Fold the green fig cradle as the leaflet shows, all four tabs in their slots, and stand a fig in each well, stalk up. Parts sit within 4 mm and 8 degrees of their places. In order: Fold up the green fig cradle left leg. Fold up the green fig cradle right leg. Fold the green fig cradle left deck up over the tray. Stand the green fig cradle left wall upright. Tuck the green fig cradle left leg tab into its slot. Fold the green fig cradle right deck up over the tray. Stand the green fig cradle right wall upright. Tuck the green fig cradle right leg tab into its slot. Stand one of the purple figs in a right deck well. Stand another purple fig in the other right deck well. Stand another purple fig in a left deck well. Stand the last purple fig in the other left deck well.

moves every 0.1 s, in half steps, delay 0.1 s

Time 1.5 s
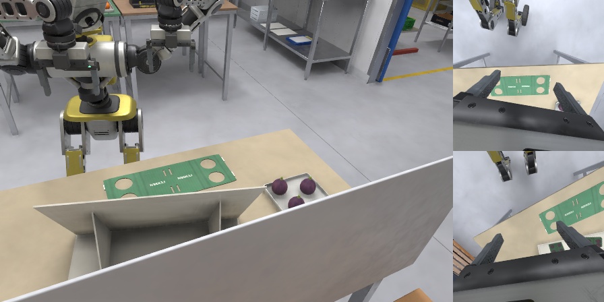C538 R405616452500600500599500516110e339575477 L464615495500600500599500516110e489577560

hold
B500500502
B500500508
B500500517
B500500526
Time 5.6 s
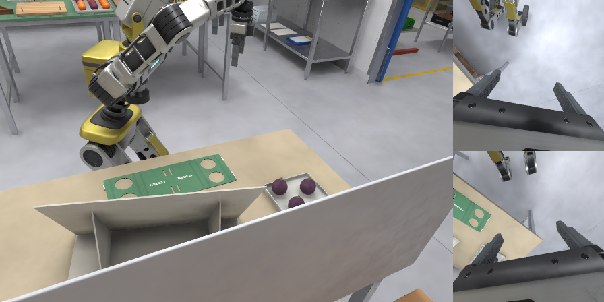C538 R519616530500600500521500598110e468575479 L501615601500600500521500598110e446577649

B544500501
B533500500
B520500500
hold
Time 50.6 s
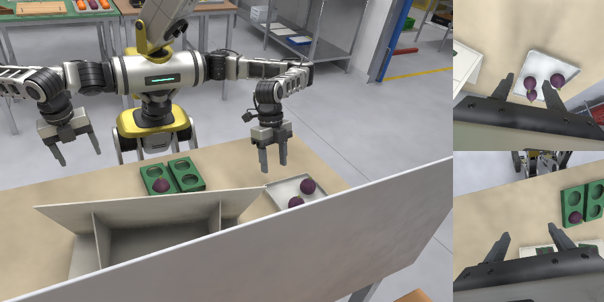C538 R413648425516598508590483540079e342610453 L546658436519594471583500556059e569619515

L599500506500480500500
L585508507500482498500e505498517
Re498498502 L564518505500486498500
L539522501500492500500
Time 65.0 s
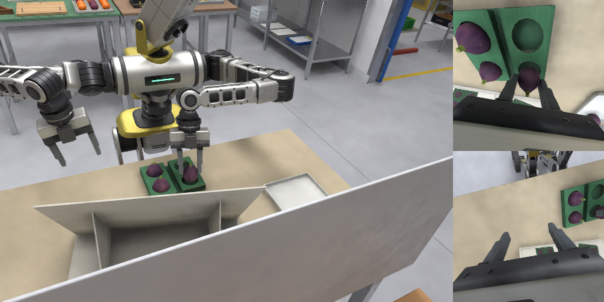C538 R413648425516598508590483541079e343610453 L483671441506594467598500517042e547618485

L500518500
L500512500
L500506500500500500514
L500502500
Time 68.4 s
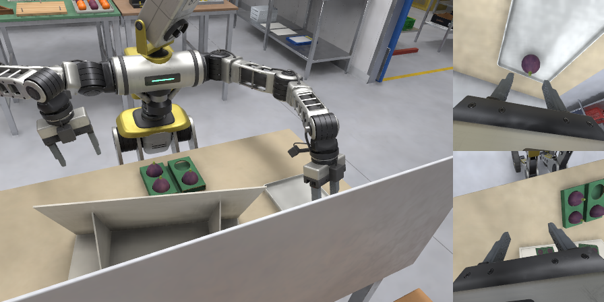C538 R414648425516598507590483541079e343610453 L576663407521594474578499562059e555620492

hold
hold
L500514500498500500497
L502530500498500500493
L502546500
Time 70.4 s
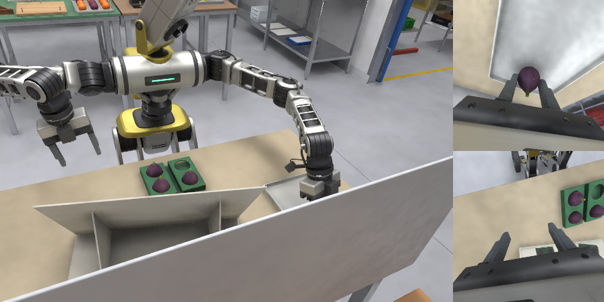C538 R413648425516598508590483541079e343610453 L576675406521594473578500562043e556626493

L500484500
L500464500
L498436500
L491418504
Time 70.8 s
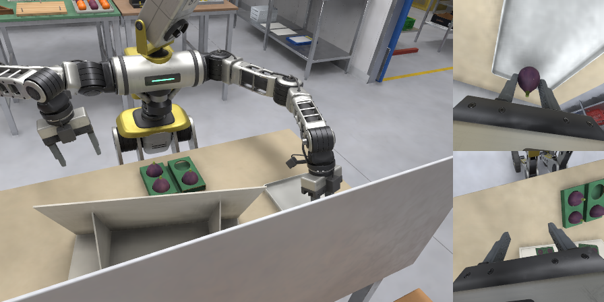C538 R414648425516598508590483541079e343610453 L576670406521594473578500562043e556625493

L463426519502506500500
L433448533502512500500
L419474543500514500500
L409494547500516502500
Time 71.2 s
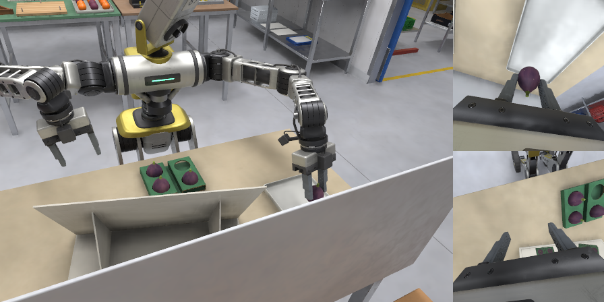C538 R413648425516598508590483541079e343610453 L563655413520594472583500556043e560617499

L403504548500516502500e523496534
L401504549500516500500e515492526
L404504550502518500500
L404504550502518502500
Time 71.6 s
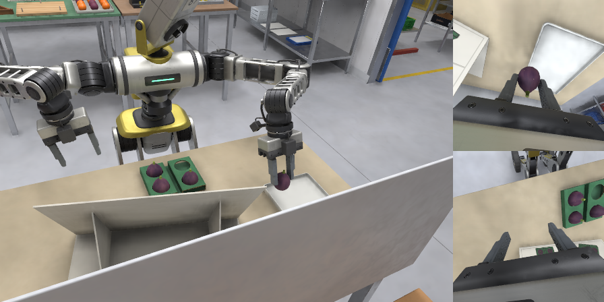C538 R413648425516598508590483540079e343610453 L544656422517594469588499547043e563616504

L404502550500516502500
L402504551500516502500
L401504549500518502500
L401502549502518502500
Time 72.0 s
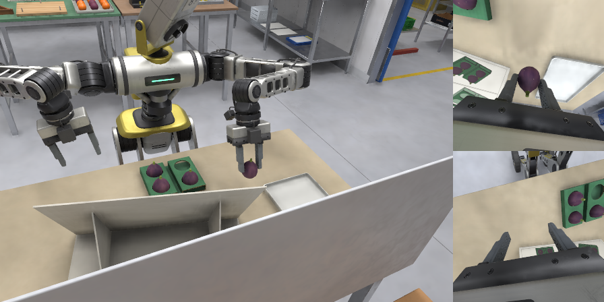C538 R413648425516598508590483541079e343610453 L523656433512594467594500535043e563616505

L403502548502518502500
L403502548500518500500
L403502548500516500500
L403504548500516502500
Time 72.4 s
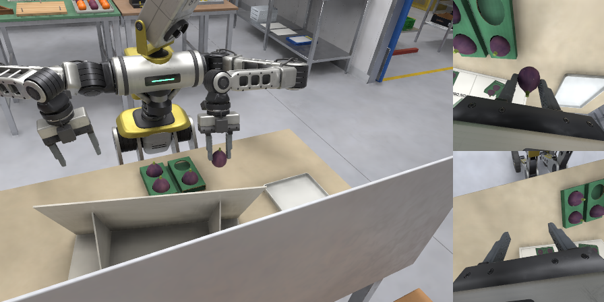C538 R414648425516598508590483541079e343610453 L501657444508594466598499522043e560614500

L403504548502518502500e458480459
L407506548502516500500
L426524538500514500500
L450540526500510502500
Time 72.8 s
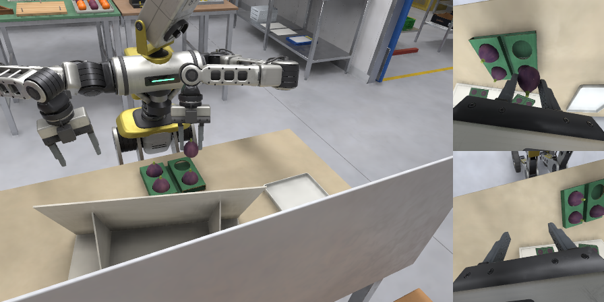C538 R413648425516598508590483541079e343610453 L479659455504594466600499509043e548610488

L474540513
L491532506
L498518502
hold
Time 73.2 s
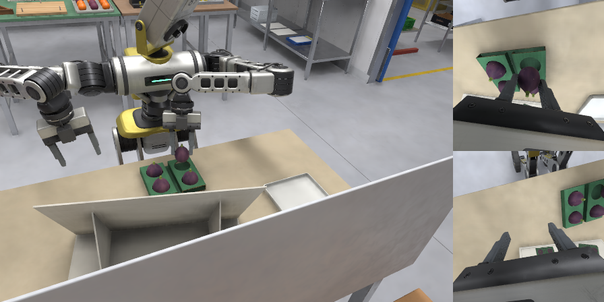C538 R413648425516598508590483541079e343610453 L476666457502594466600500507043e546613485

hold
L502508498
L502518498
L502526500
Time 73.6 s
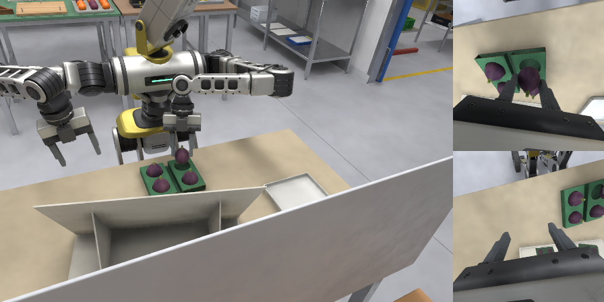C538 R413648425516598508590483541079e343610453 L476668456502594466600500507043e546614485

L500530500
L500528500
L500522502
L500514500
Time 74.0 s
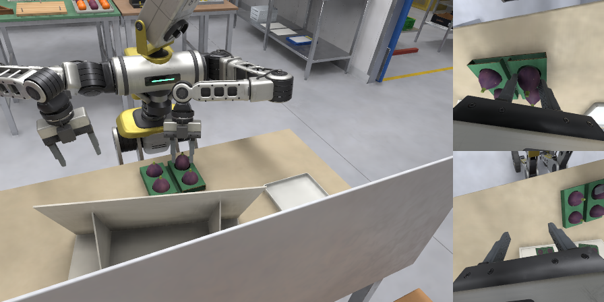C538 R413648425516598508590483540079e343610453 L476674456502594466600500507043e546617484

L500510500500500500513
hold
hold
hold
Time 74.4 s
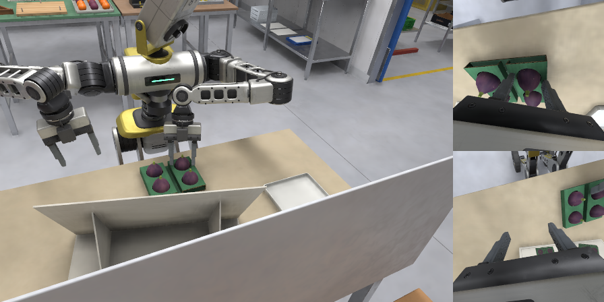C538 R413648425516598508590483541079e343610453 L476676456502594466600500507056e546619484

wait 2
L500484500
L500466500
L502438502
L509418506
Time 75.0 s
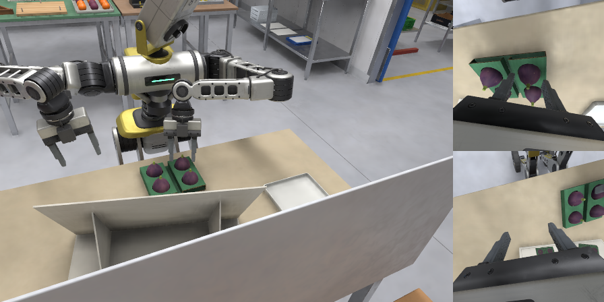C538 R413648425516598508590483540079e343610453 L476670457502594466600500507056e546617485

L529418525
L547430546
L554446551
L549460544
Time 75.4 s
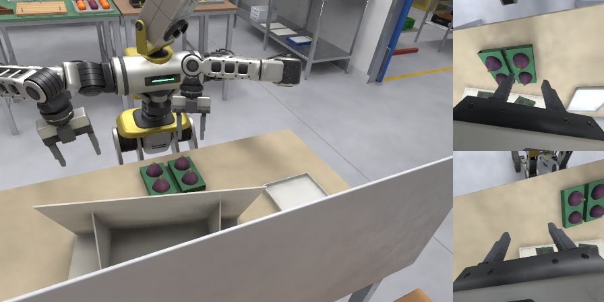C538 R414648425516598508590483541079e343610453 L483653464502594466600500507056e552608492

L534474532
L522486520
L510494510
hold
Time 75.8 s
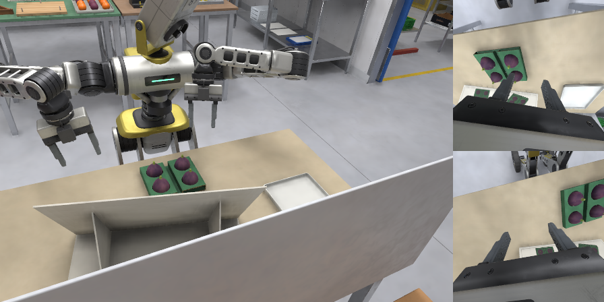C538 R413648425516598508590483541079e343610453 L490648470502594466600500507056e559607502

hold
hold
hold
hold
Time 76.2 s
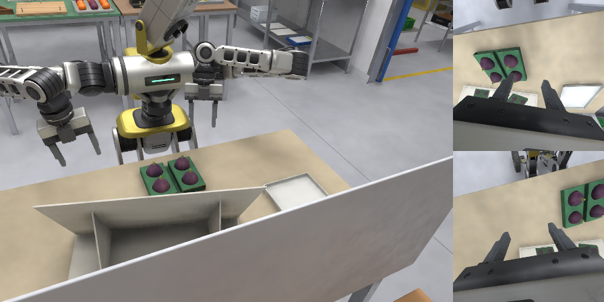C538 R413648425516598508590483540079e343610453 L490648470502594466600500507056e559607502

hold
hold
hold
hold
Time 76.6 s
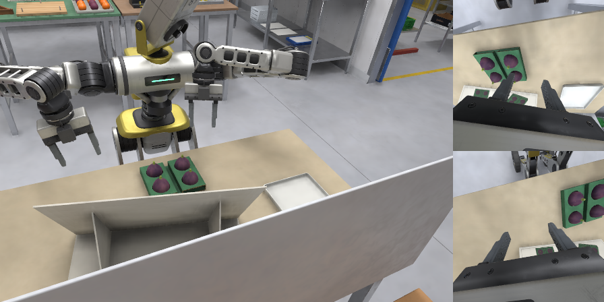C538 R413648425516598508590483541079e343610453 L490648470502594466600500507056e559607502

done
